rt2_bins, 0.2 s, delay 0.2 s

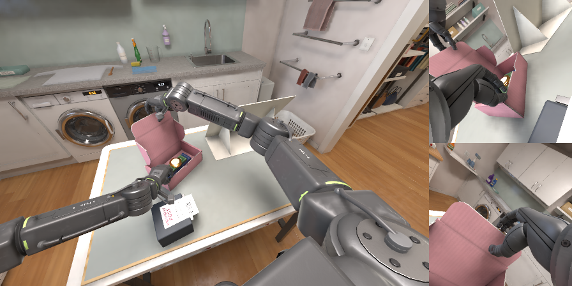R 715 -80 1067, 38 19 -91, 81 41 42, 40, tips 13 13 104, 20 66 105, 5 66 105, -8 34 55, -18 33 50. L 528 -54 891, 31 -21 -93, -77 51 -37, 2, tips 12 -33 104, 18 -48 105, 3 -48 105, -10 -48 102, -23 -50 91. Base. Head -28 42. Camera 126 -39 1403, 66 -35 -67, -47 -88 0

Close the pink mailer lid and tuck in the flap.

0 128 128 128 128 128 128 138 128 130 128 128 126 128 128 126 128 128 128 128 128 128 128 128 128 128 128 128 128 233 128 130 129 128 128 128 128 128 128 128 128 128 128 128 128 128 128 128 128 128
